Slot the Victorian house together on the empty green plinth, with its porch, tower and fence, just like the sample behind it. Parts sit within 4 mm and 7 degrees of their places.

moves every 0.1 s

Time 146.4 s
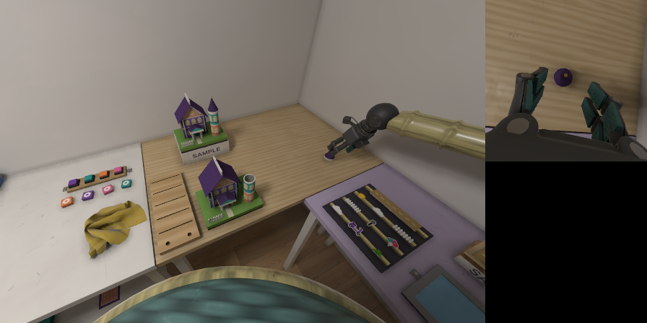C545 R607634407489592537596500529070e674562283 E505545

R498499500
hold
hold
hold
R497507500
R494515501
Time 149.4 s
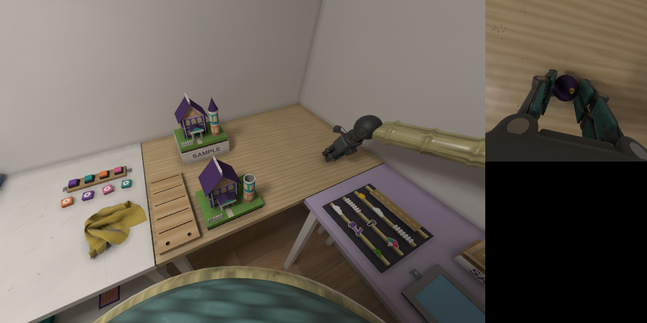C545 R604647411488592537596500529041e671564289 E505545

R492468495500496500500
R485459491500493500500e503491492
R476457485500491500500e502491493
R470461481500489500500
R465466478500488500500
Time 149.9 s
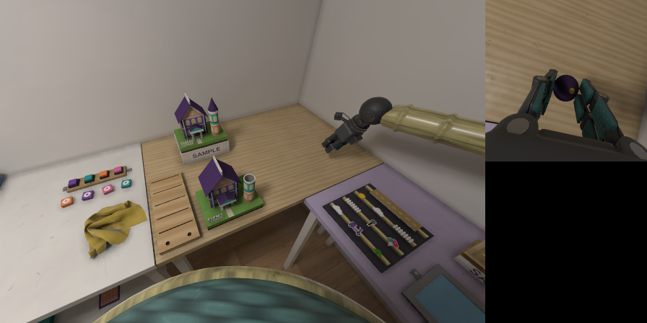C545 R594627405484592536591500542041e672559286 E505545

R462469476499487500500
R460474474499486500500
R458476473500486500500
R457479472500485500500
R456481472499484500500e495495509
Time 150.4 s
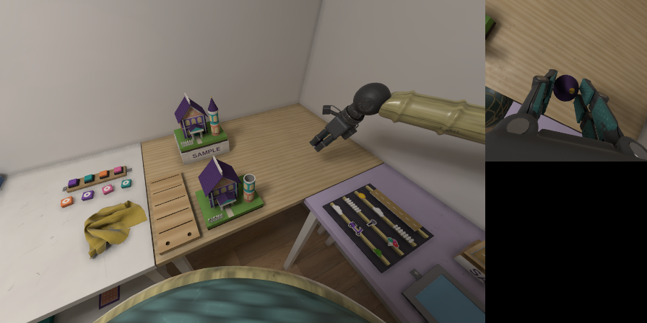C545 R573612391475592531577499564041e671553287 E505545

R455484472499484501500e494496511
R455486472499484501500
R455487471499485500500
R454489470500485500500
R454491470500485501500
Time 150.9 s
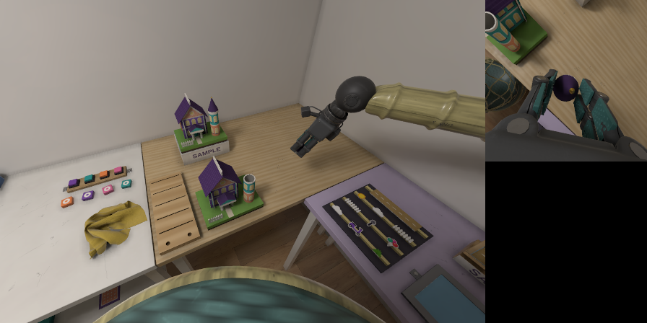C545 R549605375468592522555499583041e666548294 E505545

R455492471499485501500
R454494471499486500500
R453498470499487500500e482493525
R453501470500488501500e480495526
R456505471500489501500e479494526
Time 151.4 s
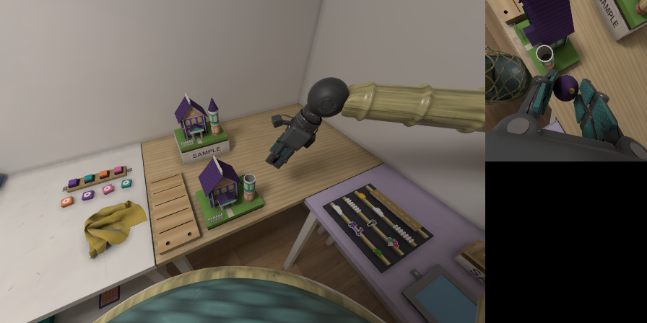C545 R524602359463592513533500594041e657543306 E505545

R462511475499491501500e480496525
R470516481499494500500e483501522
R483516489500496500500
R493514496
R499508499500499501500
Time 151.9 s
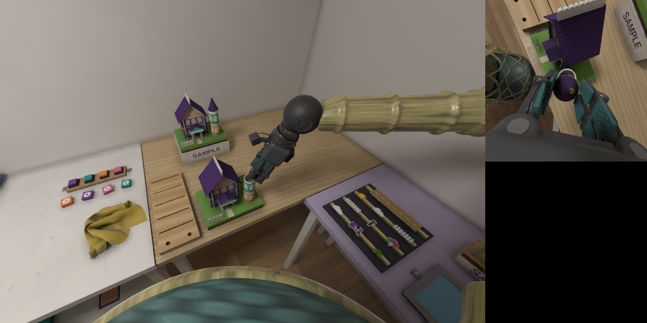C545 R511609350462592508523500597041e649542316 E505545

hold
hold
hold
R499500500
R497500501
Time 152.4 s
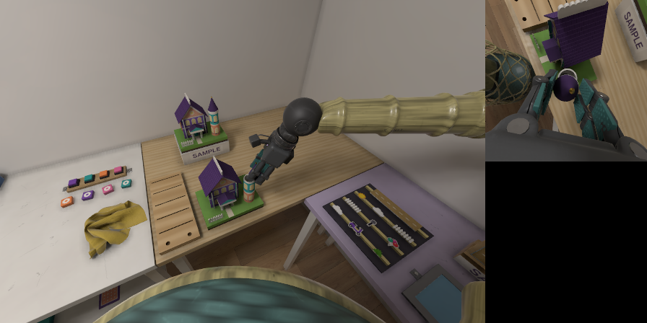C545 R511610350462592508522500598041e649543316 E505545

R495500501
R494500501
R494500502
R494500502
R494501501
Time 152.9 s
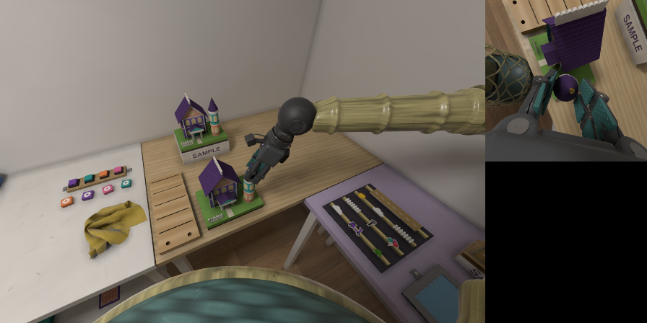C545 R508610351462592508522500598041e647542318 E505545

R494501501
R495500501
R497501501
R499503500
R500504500
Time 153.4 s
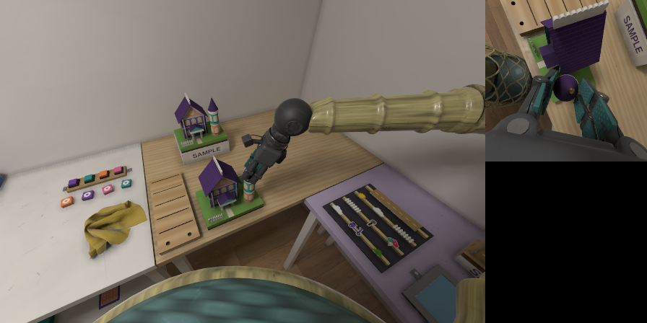C545 R506611351462592508522500598041e645542320 E505545

R500505500
R500506500
R499506499
R499505499
R500505500
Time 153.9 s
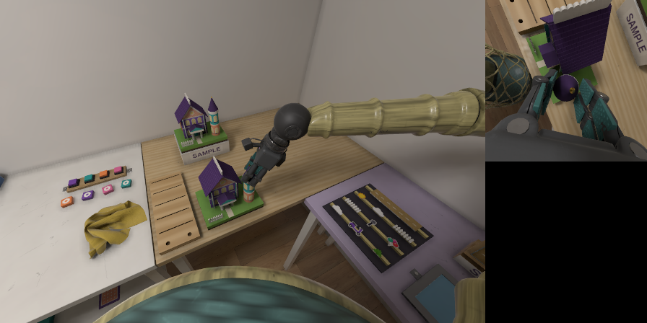C545 R506614351461592508522501598041e645543321 E505545

hold
R499500500
hold
hold
R500500500
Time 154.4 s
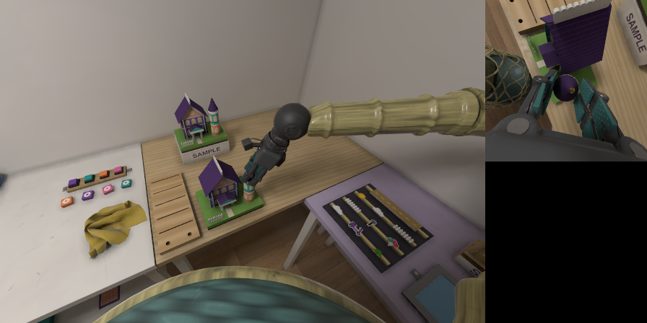C545 R506614351462592508522500598041e645543321 E505545

hold
hold
R499500500500500500519
hold
hold
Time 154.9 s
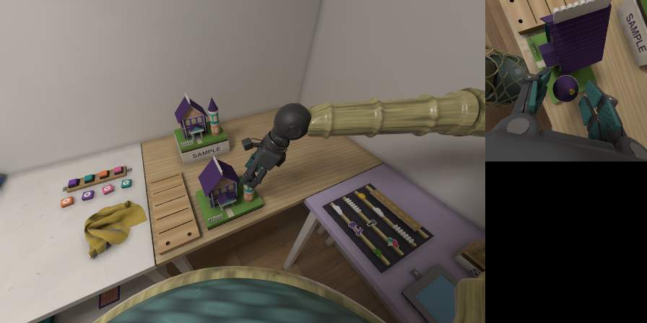C545 R506614351461592508522500598060e645543320 E505545

R500500500
R501498500
R503491499
R506482498
R510470497
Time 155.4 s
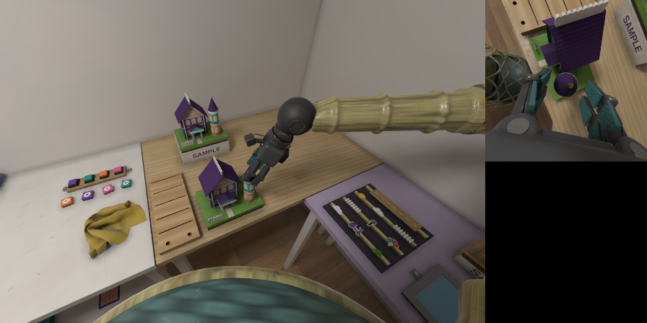C545 R508608351461592508522501597060e647542318 E505545

R513462497500500500530
R514459496
R513461496e510490483
R511466497
R509473498
